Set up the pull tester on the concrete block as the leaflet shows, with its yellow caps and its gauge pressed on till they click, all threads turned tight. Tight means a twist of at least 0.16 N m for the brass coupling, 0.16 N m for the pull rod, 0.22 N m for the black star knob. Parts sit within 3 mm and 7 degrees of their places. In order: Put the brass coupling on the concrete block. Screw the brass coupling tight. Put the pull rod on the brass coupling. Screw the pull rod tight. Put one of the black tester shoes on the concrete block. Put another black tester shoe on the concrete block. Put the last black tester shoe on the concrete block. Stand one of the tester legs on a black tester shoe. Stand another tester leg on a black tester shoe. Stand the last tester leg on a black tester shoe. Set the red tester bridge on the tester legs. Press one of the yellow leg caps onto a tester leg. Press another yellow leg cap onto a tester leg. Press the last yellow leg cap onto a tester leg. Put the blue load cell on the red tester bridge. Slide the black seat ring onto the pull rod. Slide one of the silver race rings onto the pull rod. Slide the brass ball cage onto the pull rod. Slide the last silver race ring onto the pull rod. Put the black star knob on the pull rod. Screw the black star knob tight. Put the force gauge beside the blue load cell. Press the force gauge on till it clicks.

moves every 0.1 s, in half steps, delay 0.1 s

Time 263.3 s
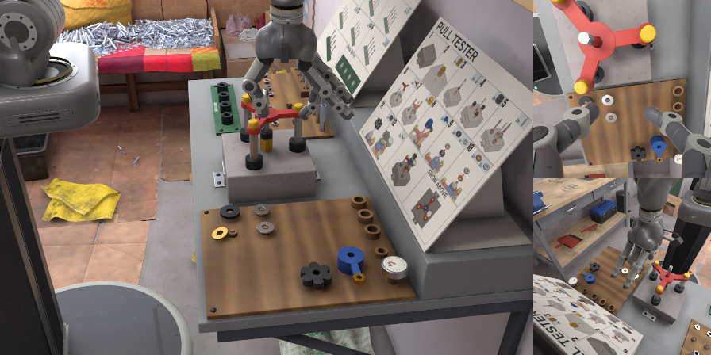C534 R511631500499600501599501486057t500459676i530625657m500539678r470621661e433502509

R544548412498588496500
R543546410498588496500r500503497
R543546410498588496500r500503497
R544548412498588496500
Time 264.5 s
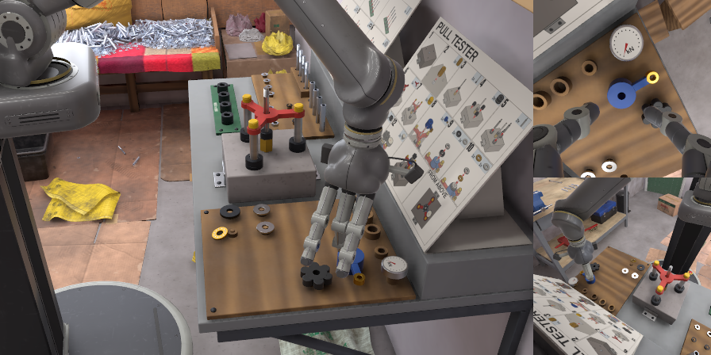C534 R539662447498600497453497412058t500458676i530625657m500539678r470625657e475542501

hold
hold
R499502498
hold
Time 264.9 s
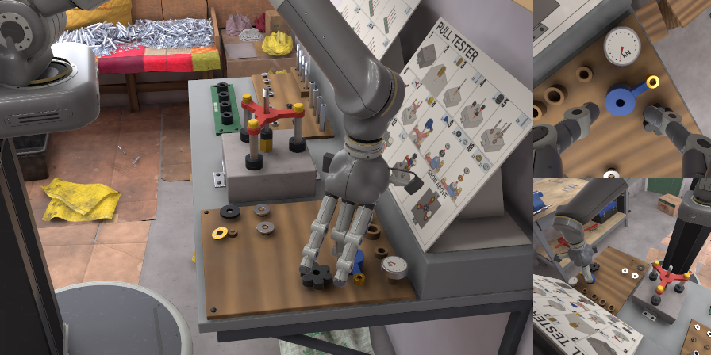C534 R539665446498600497451497413058t500458676i530625657m500539678r470625657e476544501

hold
R499520498
R499540498
R499544498
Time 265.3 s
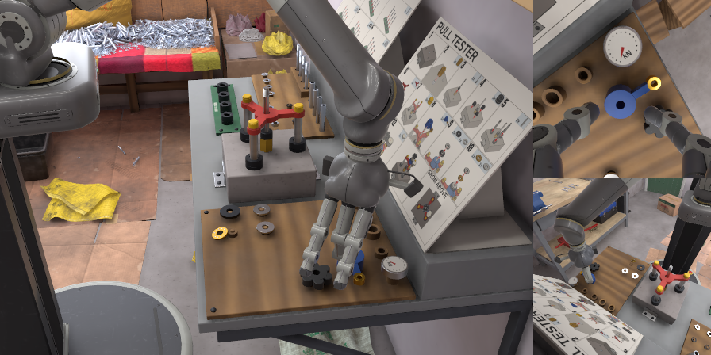C534 R539668446498600497451496413058t500458676i530625657m500539678r470625657e476545500

R498536496t500505500m500495500
R498520496t500506500
Rm500494500
Rt500506500m500494500
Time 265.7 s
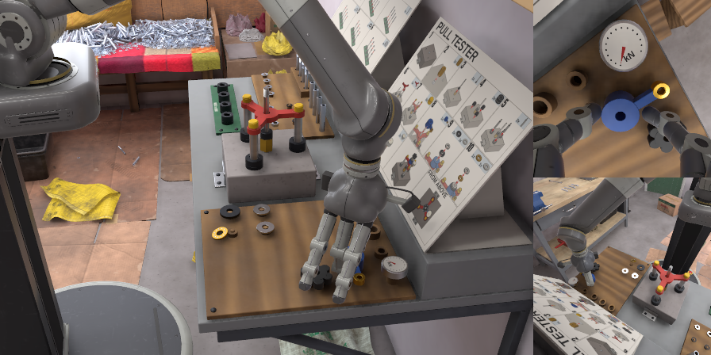C534 R539674446498600497451496413050t500462676i530625657m500536678r470625657e478549499

Rt500501500m500494500
R498502496m500494500
Rt500504499m500496499
Rt500511497i500495504m500488496r500497502
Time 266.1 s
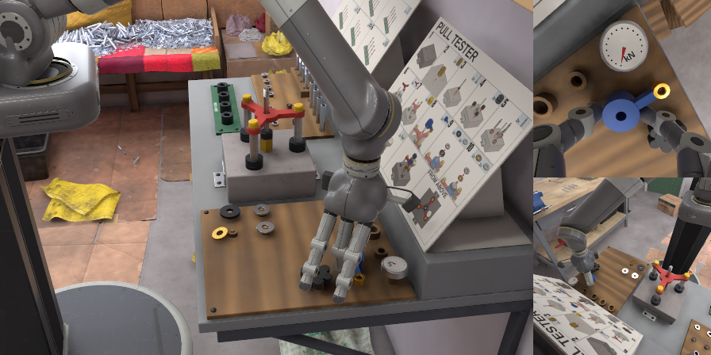C534 R539674446498600497451496413044t500463677i530625657m500531679r470625657e478549499

Rt500517495i500493506m500481493r500493506
Rt500518495i500493506m500479493r500492507
Ri500492506m500478493r500492506
R499498498i500492506r500492506
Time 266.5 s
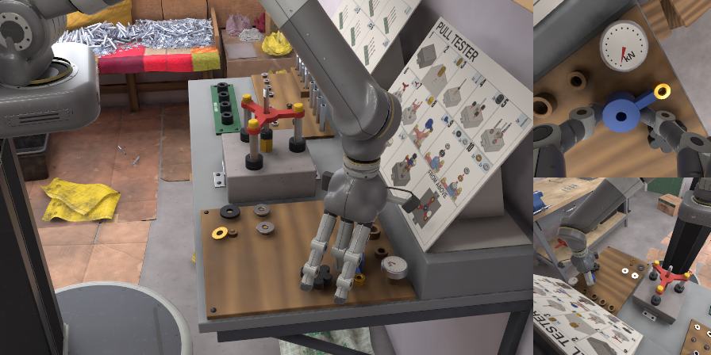C534 R539674446498600497451496413041t500465676i530618662m500530678r470618663e478549499

R499482498i500492506r500492506
R497460504i500492505r500492505
R486442522i500492505r500492505
R475434545i500492505r500496503
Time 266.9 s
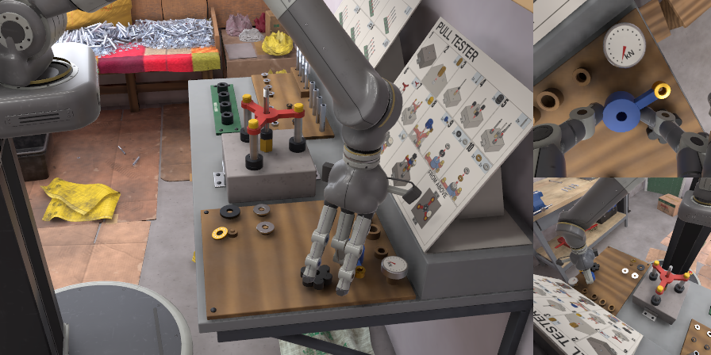C534 R539668447498600497451497413041t500466676i530608669m500530678r470608670e477546500

R467436565i500492505r500495503
R463442576i500492504r500496502
R461444579i500495502r500499500
R461444579i500497501r500499500
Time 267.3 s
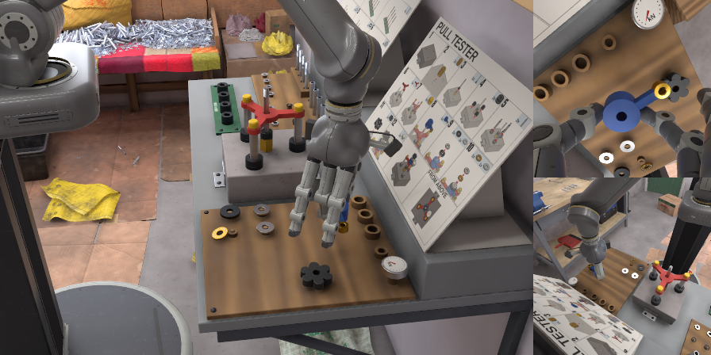C534 R531654462499600497451497413041t500466676i530599675m500530678r470602674e468531511

R459444576i500496501r500497501
R459444576
R459444576r500495502
R460444577r500495502
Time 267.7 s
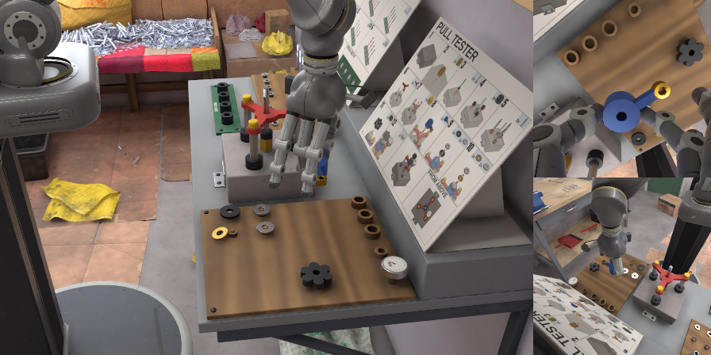C534 R522640482499600497451497413041t500466676i530594676m500530678r470599674e452515524

R462444576
R462444576
R461444579
R460444577
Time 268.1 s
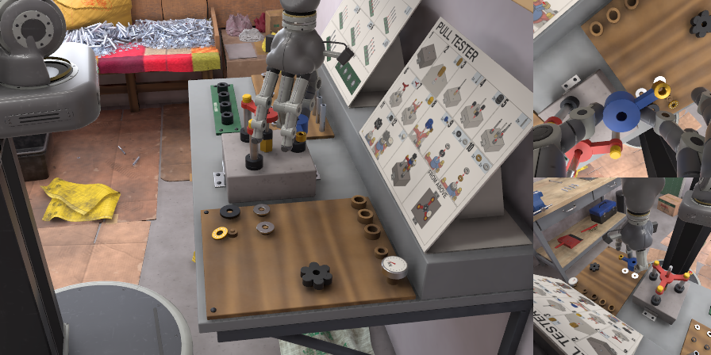C534 R514629497499600497451497413041t500466676i530594676m500530678r470595676e439508529

R460444577
R460444577
R461446575
R464454568
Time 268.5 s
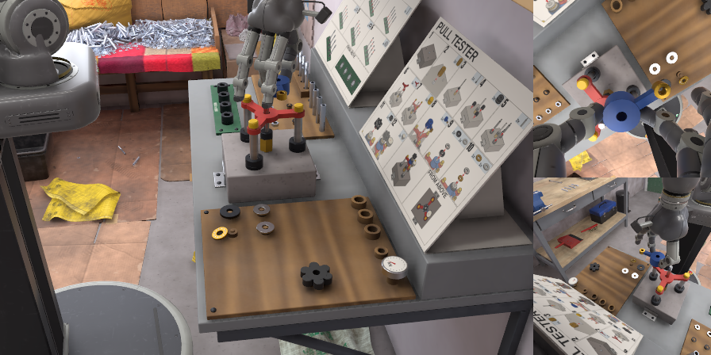C534 R505617515499600497451497413041t500466676i530594676m500530678r470595676e422500530

R476482547
R487510524
R495516509
hold
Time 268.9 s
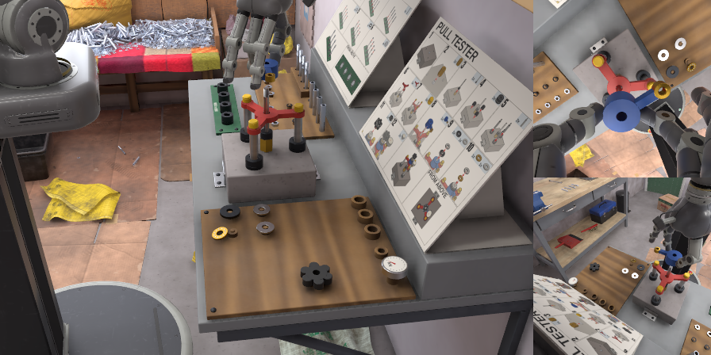C534 R501614524499600497451496413041t500466676i530594676m500530678r470595676e415497528

hold
hold
R499512498498500501500
R499526498497498504500
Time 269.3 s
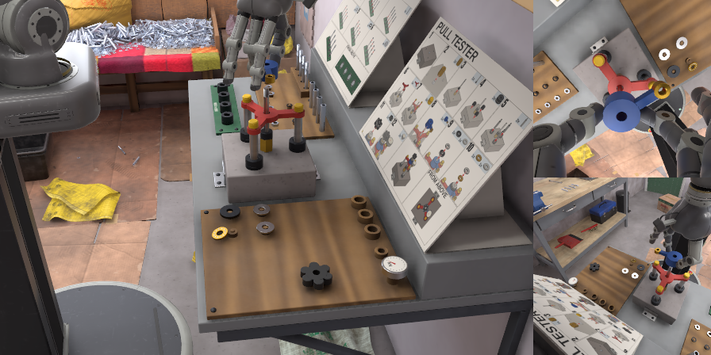C534 R501615524498600497451496413041t500466676i530594676m500530678r470595676e415497529

R499526498
R499520498
R496520497
R498526496
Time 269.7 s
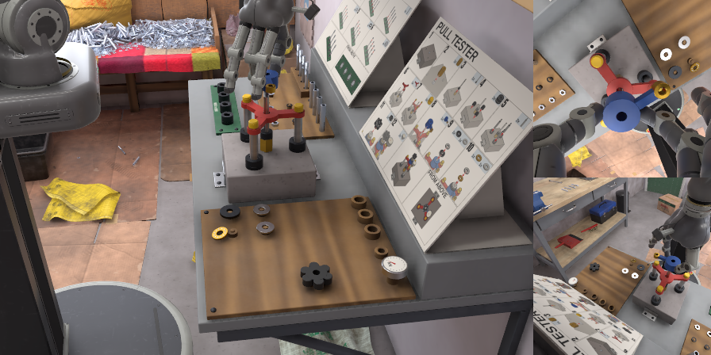C534 R501621525497600496452494413041t500466676i530594676m500530678r470595676e419499532

R498532496
R498538496
R499540498
R499540498
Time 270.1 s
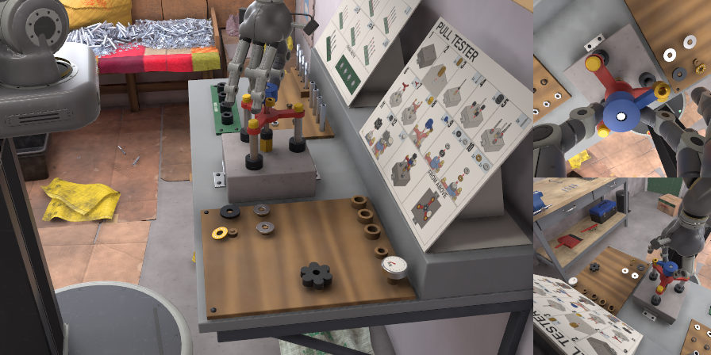C534 R501629525496600496452494413041t500466676i530594676m500530678r470595676e423501535

R498532496
R498522496
hold
R498502496
